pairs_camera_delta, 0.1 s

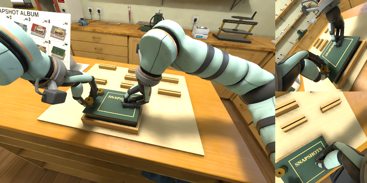R -40 35 347, -82 44 37, 57 61 55, 0, tips 14 34 104, 20 41 105, 5 37 103. L -146 24 319, -6 75 66, -39 60 -70, 15, tips 13 -24 105, 21 -52 106, 6 -52 105. Base. Head -10 23. Camera 335, 6 -75 -66

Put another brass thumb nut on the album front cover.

R: position x=+0 y=+1 z=+2 rotation rx=-0.1 ry=-0.2 rz=+0.2 thumb thumb_x=-1 thumb_y=+4 thumb_z=-1 index index_x=-1 index_y=-2 index_z=-1 middle middle_x=+0 middle_y=+3 middle_z=+2 | L: position x=+0 y=+3 z=+3 rotation rx=-0.3 ry=+0.1 rz=-0.1 grip=-15 thumb thumb_x=+1 thumb_y=-12 thumb_z=-3 index index_x=-3 index_y=+8 index_z=-3 middle middle_x=-1 middle_y=+5 middle_z=-2 | base forward=+0 left=+0 turn_left=+0.0 | head pan=+0.1 tilt=+0.0
